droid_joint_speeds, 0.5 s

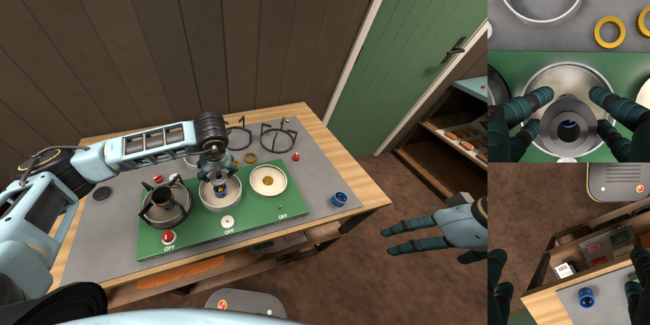R joints 94 108 -84 144 -83 96 127, 274 -349 219, -1 0 -100, 0 100 0, 112, tips 19 -66 131, 19 66 131, -19 66 131, -19 -66 131. L joints 68 39 -74 114 -121 99 1, 463 131 145, 24 10 -97, 38 -93 0, 31, tips 19 26 130, 19 -22 130, -19 -35 131, -19 35 131. Torso joints 737. Base. Camera 129 7 612, 63 7 -77, 11 -99 0

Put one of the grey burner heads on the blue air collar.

[0.00, 0.00, 0.00, 0.00, 0.00, 0.00, 0.00, 0.00, 0.000, 0.000, 0.000, 0.000, 0.000, 0.000, 0.000, 0.000, 0.000, 0.000, 0.000, 0.000, -0.02, -0.01, -0.02, -0.01, -0.03, -0.03, 0.00, 0.72, 0.000, 0.000, 0.000, 0.000, 0.000, 0.000, 0.000, 0.000, 0.000, 0.000, 0.000, 0.000, 0.000, 0.000, 0.000, 0.000]
